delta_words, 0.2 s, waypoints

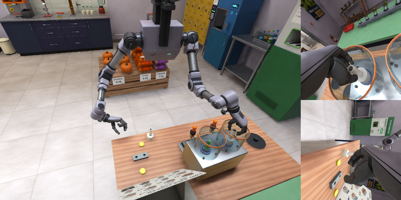R -186 904 715, 49 64 -59, 77 0 64, 36, tips 15 21 125, 23 72 125, 5 72 126, -11 40 66, -27 38 59. L 536 721 587, 0 100 1, -76 0 65, 32, tips 16 -23 125, 23 -71 125, 5 -70 125, -12 -41 60, -27 -39 54. Base. Camera 1038, 2 64 77, 100 -3 0

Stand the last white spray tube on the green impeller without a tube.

R right 0 tipaway 0 close 1t500500500i500501500r500500500l500500500 L up 8 tipaway 0 open 1t500501500i500499500m500499500r500501505l500501504 B500500500
